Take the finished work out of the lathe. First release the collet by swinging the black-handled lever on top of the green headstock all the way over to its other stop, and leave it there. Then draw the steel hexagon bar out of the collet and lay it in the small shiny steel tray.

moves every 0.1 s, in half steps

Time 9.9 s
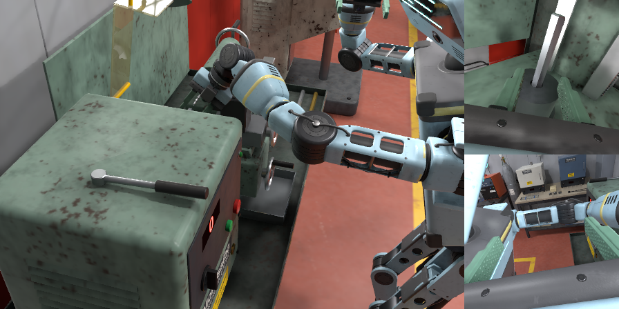C537 R590620565486513402401496513110e611685642 L475688541440580497579559480046e552662481

L471540489492496502500
L474536492
L481528495498498501500
L485518497
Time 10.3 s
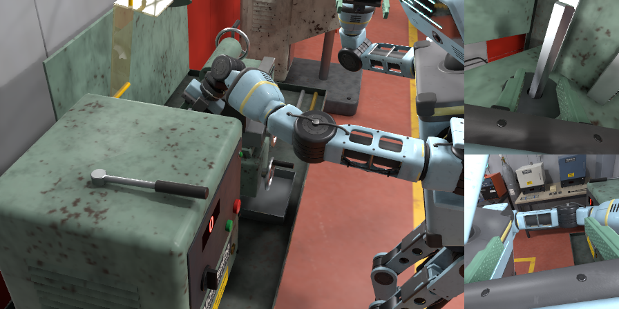C537 R590620565486513402401496513110e611685642 L470696539439579493578559479043e553664485

L493508500
hold
hold
L500500500500500500460
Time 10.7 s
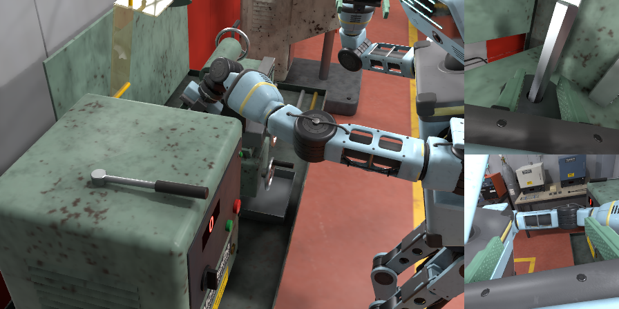C537 R590620565486513402401496513110e611685642 L468697539439579493578559480043e554664486

L498500501500500500460
L498500501500500500460
hold
hold
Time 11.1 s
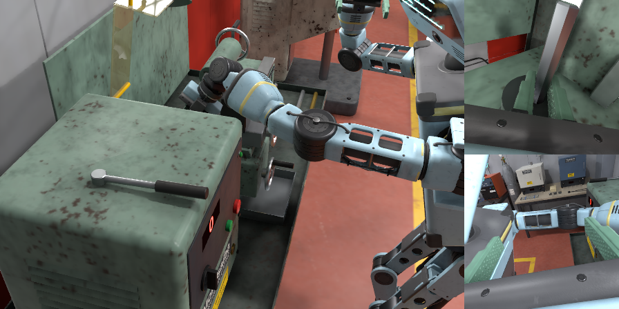C537 R590620565486513402401496513110e611685642 L468697539439579493578559479017e554664487

hold
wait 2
L506498506508504498500
L510490513513508495500
L514488520514508496500
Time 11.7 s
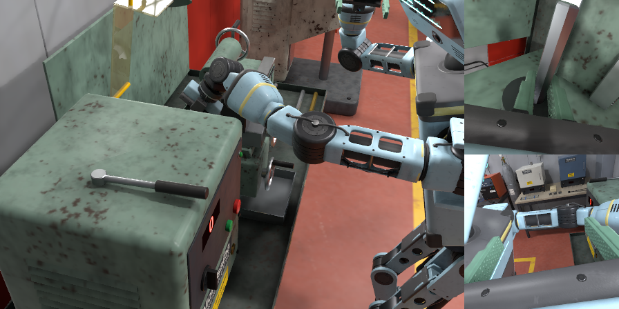C537 R590620565486513402401496513110e611685642 L469696540439579498578559479017e553664485

L516486523512508497500
L516486528510506497500
L521484536510506497500
L521484536509504499500
